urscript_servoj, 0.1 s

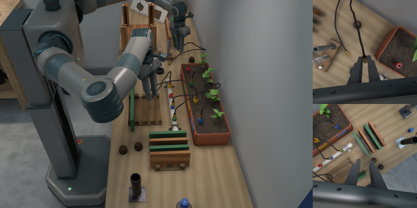R joints 107 59 -93 134 -85 97 117, 467 -302 296, 13 -12 -98, -68 -73 0, 28. L joints 87 43 -91 95 -98 85 -89, 664 276 162, 9 4 -100, 63 -78 2, 15. Torso joints 797. Base. Camera 438 -1171 1055, 4 73 -68, 100 -6 0
servoj([1.8603, 1.0213, -1.6237, 2.3311, -1.4856, 1.6883, 2.0449]) # right
rq_move(199) # right
servoj([1.5153, 0.7543, -1.5942, 1.6566, -1.7129, 1.4912, -1.5540]) # left
rq_move(225) # left
set_torso([0.797])
set_base([0.000, 0.000, 0.0000])

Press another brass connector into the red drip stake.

servoj([1.5733, 0.7128, -1.6344, 1.8092, -1.8955, 1.5392, -1.3905]) # left
rq_move(255) # left
set_base([0.000, 0.000, -0.0003])
